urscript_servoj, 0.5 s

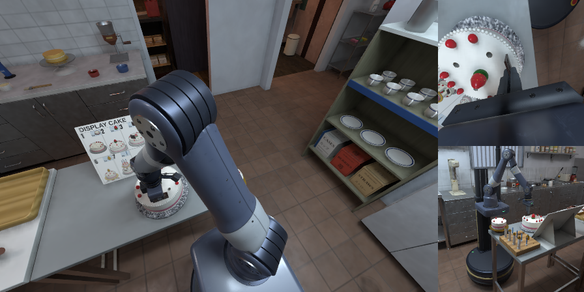R joints -36 36 104 6 38 -60, 372 243 126, -1 8 -100, -100 -1 1, 3. Torso joints 537. Base. Camera 13 126 779, 60 -24 -76, -37 -93 0
servoj([-0.6212, 0.6278, 1.8093, 0.1115, 0.6655, -1.0463])
rq_move(249)
set_torso([0.537])
set_base([0.000, 0.000, 0.0000])

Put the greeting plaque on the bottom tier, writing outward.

servoj([-0.6652, 0.6876, 1.7800, 0.0091, 0.6658, -0.9231])
rq_move(255)
set_base([0.000, 0.000, 0.0003])
